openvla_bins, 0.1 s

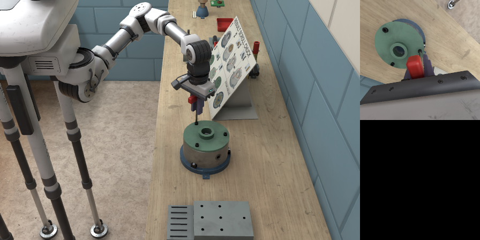R 59 -38 1293, 0 77 63, -72 -44 54, 17. Base. Camera 957, 0 -78 -63

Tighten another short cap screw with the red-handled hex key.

128 130 130 128 128 128 0 128 128 128
